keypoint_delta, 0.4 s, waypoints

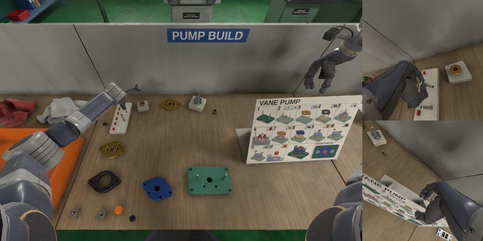R 494 400 451, 1 88 -47, -2 47 88, 40, tips 15 20 124, 24 75 125, 6 74 125, -10 40 66, -21 39 60. L -305 633 569, -3 100 6, 49 7 -87, 0, tips 17 -35 106, 19 -54 108, 6 -44 68, -10 -41 61, -21 -40 55. Base. Head 0 53. Camera 705, 0 80 60, 100 0 0

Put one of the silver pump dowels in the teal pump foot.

R500500500500498496500502504t500501500i500500500m500500500r500500500l500500500 L616491398499501498504501500t501498499i500503499m500500500r500500501l501500501 B500500500
